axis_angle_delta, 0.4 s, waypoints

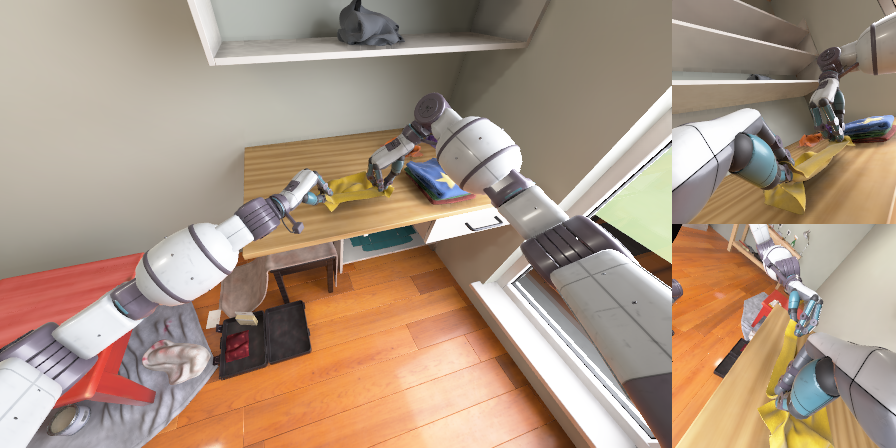R 845 -151 897, 9 2 -100, -19 98 1, 0, tips 20 44 154, 29 60 154, 6 60 154. L 797 33 900, 51 -51 -69, -70 22 -68, 0, tips 21 -48 154, 32 -63 155, 5 -58 153. Base. Head 0 46. Camera 229 0 1351, 69 0 -72, 0 -100 0

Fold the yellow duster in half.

right position: -3.5 -1.0 -3.5; rotation: -0.19 0.93 -0.32 3.0; thumb: 0.6 3.3 -1.3; index: -0.1 -1.9 -0.9; middle: 0.1 -0.9 -0.6
left position: -3.4 -0.9 -3.1; rotation: 0.04 -0.86 -0.50 2.2; thumb: 0.4 -3.3 -1.4; index: -0.4 2.2 -1.0; middle: 0.1 0.8 -0.4
base: 0.0 0.0 0.0
head: 0.1 0.0
